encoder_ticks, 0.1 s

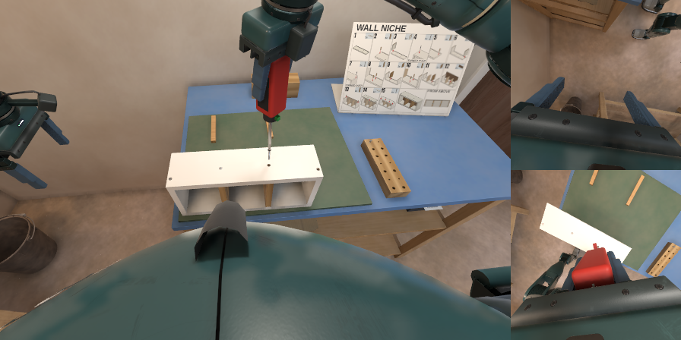R joints 93 29 -72 103 -89 100 -144, 445 -66 1168, 13 11 -99, 63 -78 0, 42. L joints 84 70 -89 95 -92 84 -66, 457 402 1009, 1 -1 -100, -100 2 -1, 110. Torso joints 483. Base. Head -6 54. Camera 103 -7 1401, 58 -6 -81, -10 -99 0
3102,2373,1231,3223,1036,3189,406,42,3000,2841,1032,3124,1000,3006,1297,110,483,0,0,2048,1981,2662

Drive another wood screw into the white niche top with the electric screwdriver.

3103,2372,1231,3223,1037,3190,406,32,3000,2842,1032,3124,1000,3006,1297,110,483,0,0,2048,1982,2662
